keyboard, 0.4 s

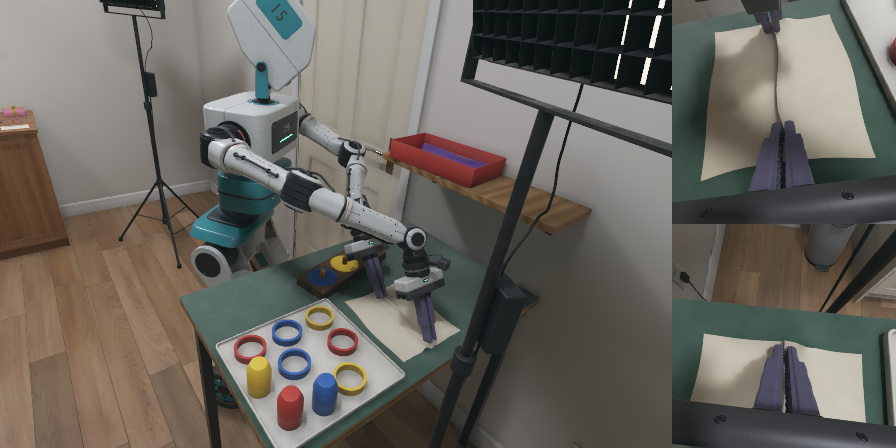R 296 706 726, 27 88 -39, -83 0 -56, 5. L 188 705 885, 35 78 -52, -83 0 -56, 4. Base. Camera 723, 4 48 88, 100 -8 0

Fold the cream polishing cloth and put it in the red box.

R> d1 s1 x3 L> a1 x4
